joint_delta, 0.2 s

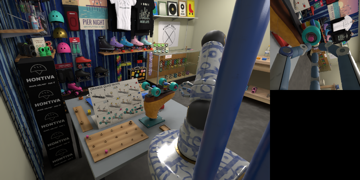R joints 54 40 -22 133 111 96 -116, 396 -314 1046, 100 -2 -7, 3 -77 64, 19, tips 0 -18 146, 16 9 145, -15 8 146. Torso joints 570. Base. Camera -176 452 1424, 77 -50 -40, -55 -84 0

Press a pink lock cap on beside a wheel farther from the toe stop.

R458406416460412391433507t500497500i502502501m496502500 B500500500
